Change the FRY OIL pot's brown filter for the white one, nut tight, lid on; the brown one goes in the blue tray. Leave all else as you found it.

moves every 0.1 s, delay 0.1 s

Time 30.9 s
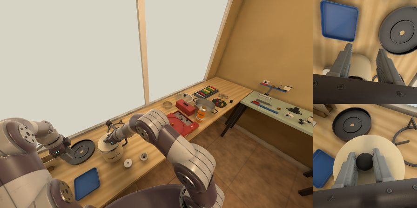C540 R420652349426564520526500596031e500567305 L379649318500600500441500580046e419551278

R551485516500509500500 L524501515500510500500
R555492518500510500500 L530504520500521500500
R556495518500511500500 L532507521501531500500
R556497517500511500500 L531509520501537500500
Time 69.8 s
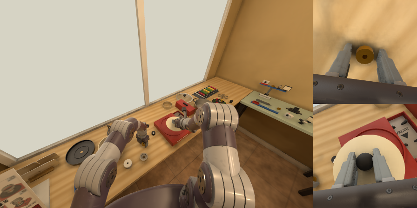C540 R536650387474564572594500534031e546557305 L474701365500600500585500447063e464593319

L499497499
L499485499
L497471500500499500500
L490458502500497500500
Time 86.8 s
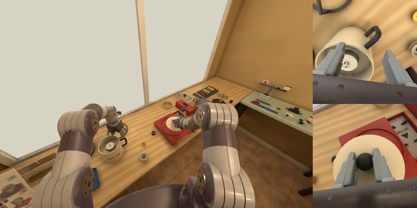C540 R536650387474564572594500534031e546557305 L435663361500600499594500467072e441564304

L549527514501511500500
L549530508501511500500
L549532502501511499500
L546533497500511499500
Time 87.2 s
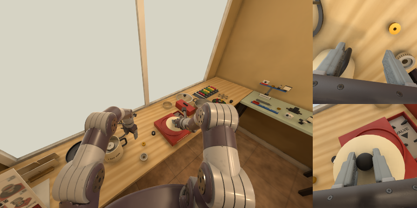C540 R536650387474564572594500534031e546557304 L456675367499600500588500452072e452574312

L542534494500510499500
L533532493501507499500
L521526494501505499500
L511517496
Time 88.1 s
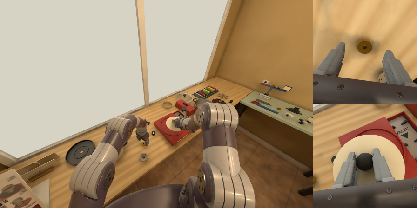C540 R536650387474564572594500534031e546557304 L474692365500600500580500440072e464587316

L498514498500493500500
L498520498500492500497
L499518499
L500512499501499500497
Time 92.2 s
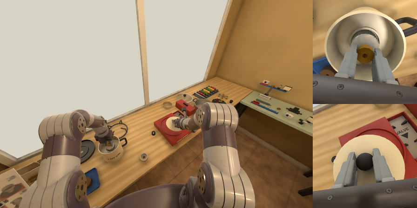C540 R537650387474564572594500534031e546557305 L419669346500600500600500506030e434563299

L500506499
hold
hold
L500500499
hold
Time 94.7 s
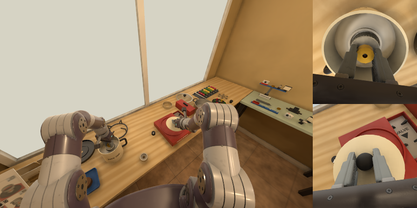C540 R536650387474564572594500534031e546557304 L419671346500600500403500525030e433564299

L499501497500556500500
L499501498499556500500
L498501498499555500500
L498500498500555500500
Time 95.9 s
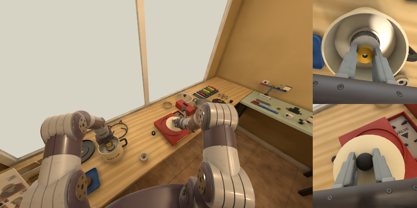C540 R536650387474564572594500534031e546557305 L419671346500600500584500554030e433564300

hold
L499500501500500500500
hold
hold
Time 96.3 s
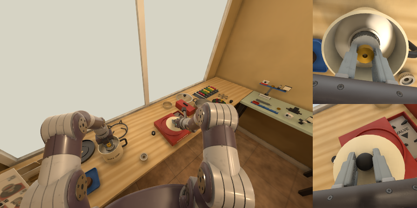C540 R536650387474564572594500534031e546557305 L418671346500600500587500549030e433564300

L500501500500500500511
hold
hold
hold
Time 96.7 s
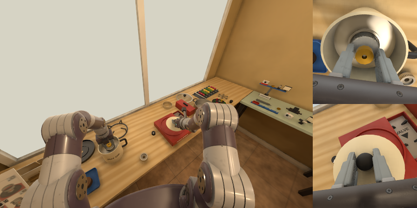C540 R537650387474564572594500534031e546557305 L419672346500600500587500549041e433564300

L500498499500493500500
L500498499500481500500
L500499499500466500500
L500500499500452500500
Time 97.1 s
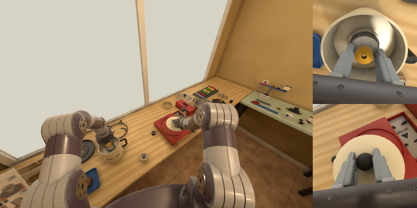C540 R537650387474564572594500534031e546557305 L419672346500600500576500565041e433564300

L500499499500444500500
L499499499500442501500
L500499499500441501500
L500499499500441500500
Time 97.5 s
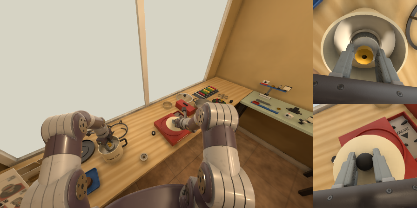C540 R537650387474564572594500534031e546557305 L418672346500600500503500600041e433564300

L500499499500441500500
L500499499500441500500
L500499499500441501500
L500499499500441501500
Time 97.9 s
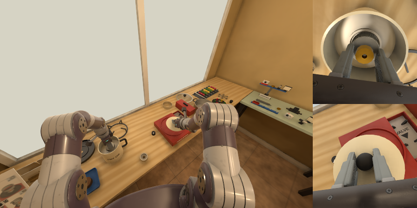C540 R537650387474564572594500534031e546557305 L418672346500600500424500565041e433564300

L500499499500442500500
L500499499500441500500
L500499499500441500500
L500499499500441500500
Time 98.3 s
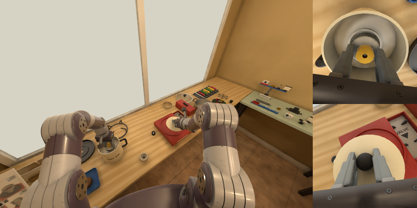C540 R537650387474564572594500534031e546557305 L419671346500600500401500483041e433564300

L500499499500441500500
L500499499500441500500
L500499499500441500500
L500499499500441501500
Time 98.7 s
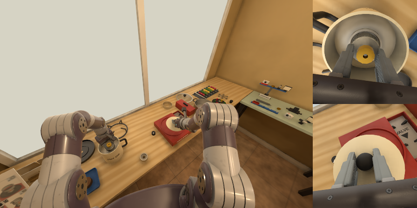C540 R537650387474564572594500534031e546557305 L418671346500600500442500419041e433564300

L500499499500442501500
L500499499500441500500
L499499499500441500500
L499499499500441501500
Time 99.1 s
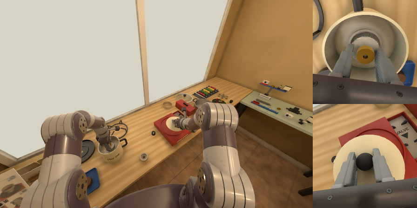C540 R537650387474564572594500534031e546557305 L418671346500600499536499407041e433564300

L500499499500441501500
L501498499501441501500
L500498499501448500500
L500499499500460500500
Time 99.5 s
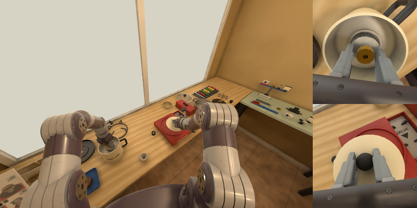C540 R537650387474564572594500534031e546557305 L418671346500600500595500468041e433564300

L500500499500474500500
L500499500500489500500
L500499499
hold
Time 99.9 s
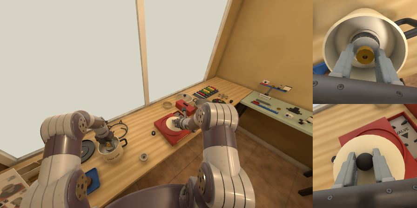C540 R537650387474564572594500534031e546557305 L418671346500600500600500499041e433564300

hold
L500499499500500500460
hold
hold
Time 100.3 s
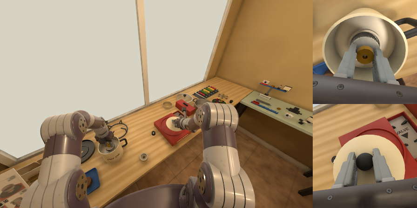C540 R537650387474564572594500534031e546557305 L418671346500600500600500499030e433564300

hold
L499499499500507500500
L499500499500518500500
L499500499500533500500
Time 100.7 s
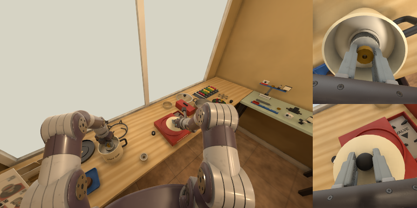C540 R536650387474564572594500534031e546557305 L418671346500600500600500492030e433564300

L499500499500548500500
L499500499500557500500
L499500499500559499500
L499500500500559499500
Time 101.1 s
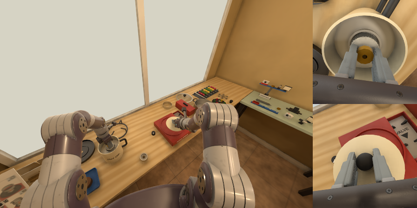C540 R536650387474564572594500534031e546557305 L418671346500600500577500436030e433564300

L499501500500560499500
L499501500500560499500
L499501500500560499500
L499501500500560499500
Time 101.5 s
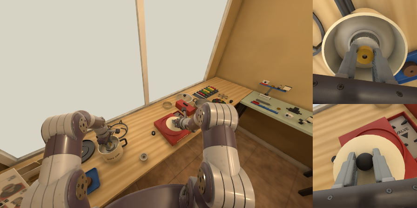C540 R536650387474564572594500534031e546557305 L418671346500600500488500401030e433564300

L499501500500560499500
L499501500501559499500
L499501500501559499500
L499501501500560500500
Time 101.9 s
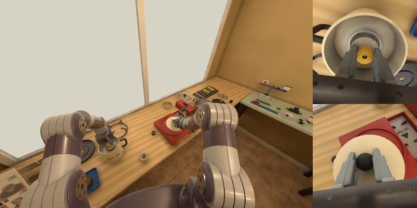C540 R536650387474564572594500534031e546557305 L418671346500600500416500446030e433564300

L499501501500560500500
L499501501500560499500
L500501501501560499500
L500501501501560499500
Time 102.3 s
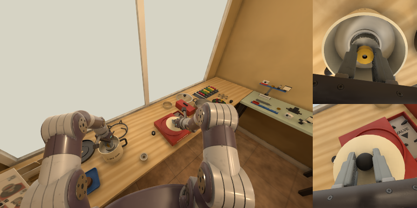C540 R536650387474564572594500534031e546557305 L418671346500600499405500531030e433564300

L500501501500559499500
L500501501500559499500
L501501500501560499500
L501501500501560499500
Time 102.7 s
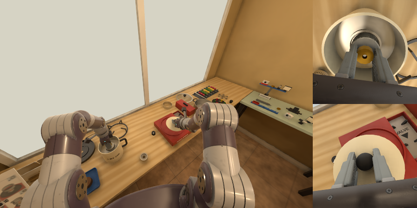C540 R536650387474564572594500534031e546557305 L418671346500600499464500593030e433564300

L500501500500560500500
L500501500500560500500
L500501500500560499500
L500501500500553500500
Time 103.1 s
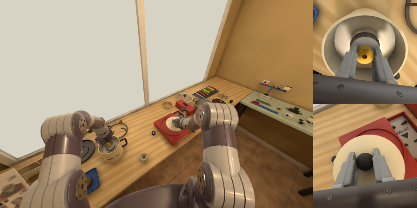C540 R536650387474564572594500534031e546557305 L418671346500600500550500587030e433564300

L500500500500541500500
L500500500500526500500
L500500499500512500500
hold
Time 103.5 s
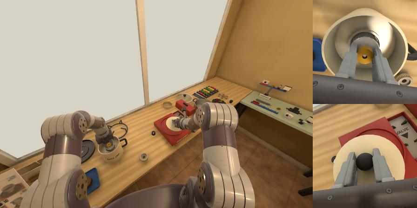C540 R536650387474564572594500534031e546557305 L418671346500600500586500551030e433564300

hold
L500500499500500500511
hold
hold
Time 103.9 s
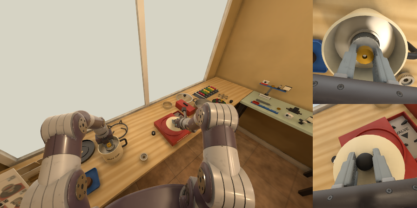C540 R537650387474564572594500534031e546557305 L418671346500600500587500550041e433564300

hold
L500499499500498500500
L500499499500488500500
L500500499500475500500
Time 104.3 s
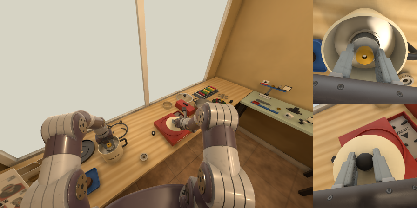C540 R537650387474564572594500534031e546557305 L418672346500600500585500553041e433564300

L500500499500459500500
L500499499500447500500
L500499499500443501500
L500499499500442501500
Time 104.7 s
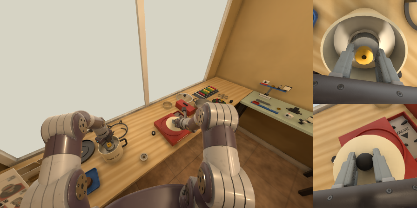C540 R537650387474564572594500534031e546557305 L418672346500600500535500593041e433564300

L501499499500441500500
L500499499500441500500
L500499499500441500500
L500499499500441500500
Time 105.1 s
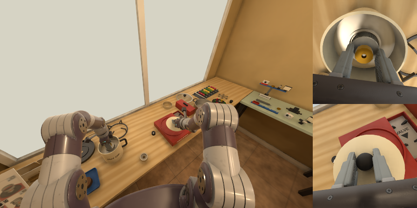C540 R537650387474564572594500534031e546557305 L418672346500600500450500587041e433564300

L500500498500441500500
L500500498500441500500
L500499499500441500500
L500499499500441500500
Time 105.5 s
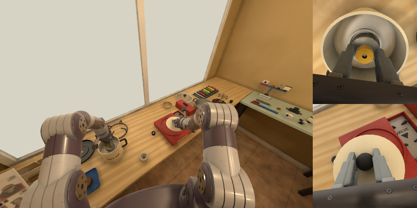C540 R537650387474564572594500534031e546557305 L418672346500600500401500516041e433564300

L500499499500441500500
L500499499500441500500
L500499499500441500500
L500499499500441500500
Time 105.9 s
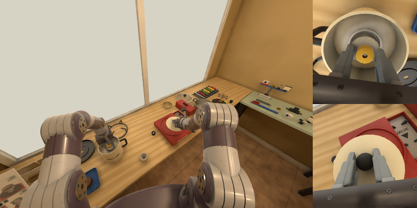C540 R537650387474564572594500534031e546557305 L418672346500600500425500434041e433564300

L500499499500441500500
L500499499500441500500
L500499499500442500500
L500499499500442500500
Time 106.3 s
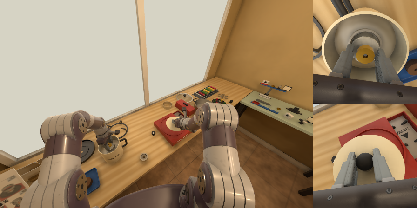C540 R537650387474564572594500534031e546557305 L418672346500600500504500400041e433564300

L500500499500441501500
L500500499500441501500
L501499499500441500500
L500499499500443500500
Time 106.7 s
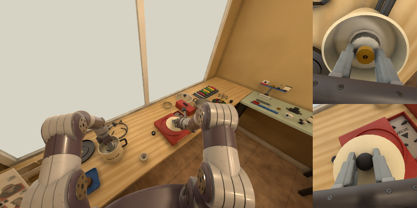C540 R537650387474564572594500534031e546557305 L418672346500600500580500440041e433564300

L500499499500453500500
L500499498500467500500
L500499498500482500500
L500499499
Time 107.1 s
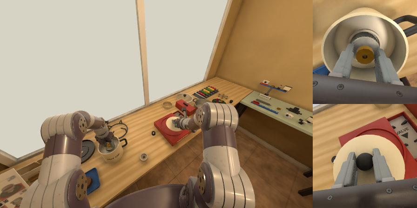C540 R537650387474564572594500534031e546557305 L418672346500600500600500497041e433564300

hold
hold
L500499499500500500460
hold
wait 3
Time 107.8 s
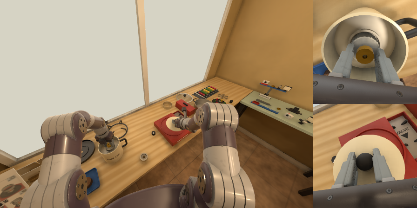C540 R537650387474564572594500534031e546557305 L418672346500600500600500499041e433564300

hold
L500500499500502500500
L500500499500513500500
L500500499500526500500
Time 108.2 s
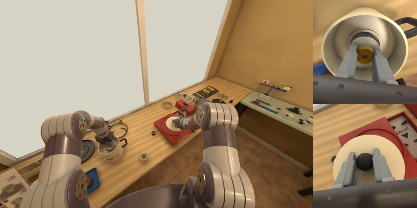C540 R537650387474564572594500534031e546557305 L418672346500600500600500498030e433564300

L500501499500541500500
L500501499500552500500
L500501499500557500500
L500501499500559499500
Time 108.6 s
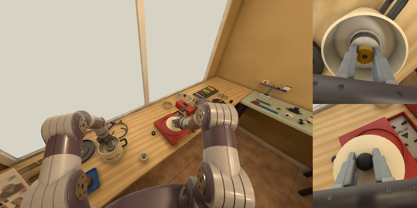C540 R536650387474564572594500534031e546557305 L418672346500600500577500436030e433564300

L500501499500560499500
L500501499500559499500
L500501499500559499500
L500501499500559499500
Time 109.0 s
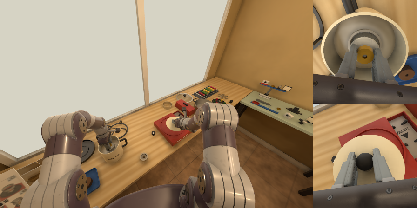C540 R536650387474564572594500534031e546557305 L418672346499600500510500401030e433564300

L500501499500559499500
L500501500500559499500
L500501500500559499500
L500501500500559499500
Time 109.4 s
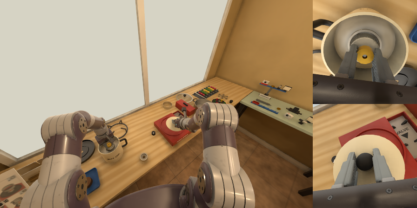C540 R536650387474564572594500534031e546557305 L418672346500600500422500437030e433564300

L500501500500559499500
L500501500500559499500
L500501500500559499500
L500501500500559499500
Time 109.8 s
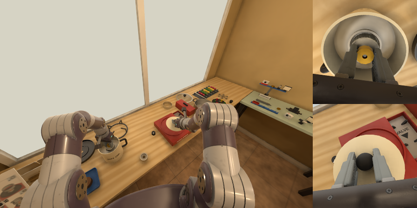C540 R536650387474564572594500534031e546557305 L418672346500600500402500521030e433564300

L500501500500559499500
L500501500500559499500
L500501500500560499500
L501501500500559499500
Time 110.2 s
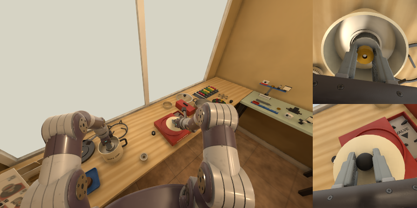C540 R536650387474564572594500534031e546557305 L418672346500600500454500589030e433565300

L501501500500559499500
L501501499500559499500
L501501499500559499500
L501501499500557499500
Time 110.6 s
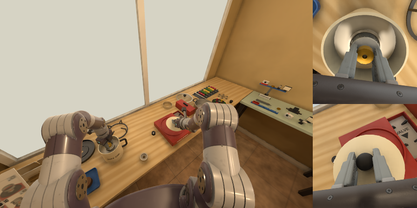C540 R537650387474564572594500534031e546557305 L418672346500600500530500596030e433564300

L501501499500547499500
L500501499500534499500
L500501499500519499500
hold
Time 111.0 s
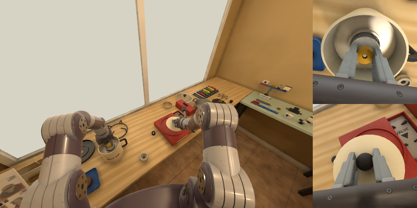C540 R536650387474564572594500534031e546557305 L418672346500600500586500551030e433564300

hold
hold
L500501499500500500511
hold
hold
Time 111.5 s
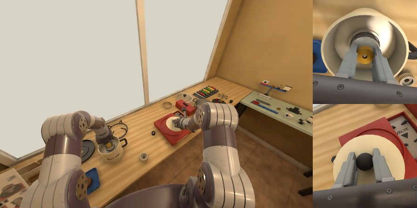C540 R536650387474564572594500534031e546557305 L418672346500600500587500549039e433565300

hold
L500499499500493500500
L500499499500481500500
L500499499500466500500
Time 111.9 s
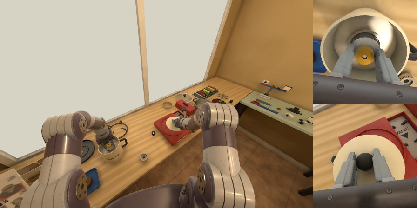C540 R537650387474564572594500534031e546557305 L418672346500600500585500552041e433565300

L500499499500452500500
L500499499500444500500
L500499499500442500500
L500499499500441501500
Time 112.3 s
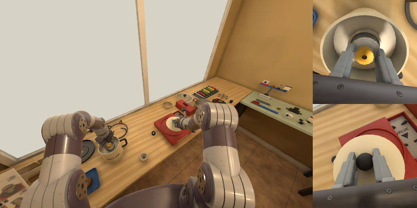C540 R537650387474564572594500534031e546557305 L418672346500600500535500594041e433565300

L501499499500441501500
L501499499500441500500
L500499499500441500500
L499499499500441500500
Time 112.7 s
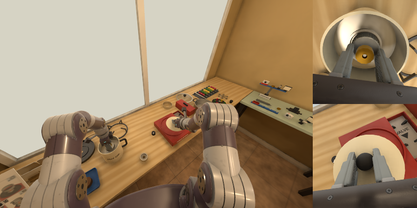C540 R537650387474564572594500534031e546557305 L419672346500600500450500587041e433565300

L500499499500442500500
L500499499500441500500
L500499499500441501500
L500499499500441501500
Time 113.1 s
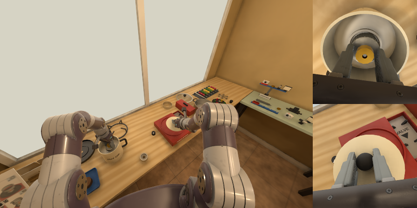C540 R537650387474564572594500534031e546557305 L418672346500600500401500516041e433565300

L500499499500441500500
L500499499500441500500
L500499499500442500500
L500499499500442500500
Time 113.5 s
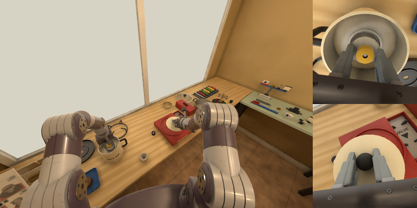C540 R537650387474564572594500534031e546557305 L418672346500600500418500442041e433565300

L500499498500441500500
L500499498500441500500
L500499499500441501500
L500499499500441501500
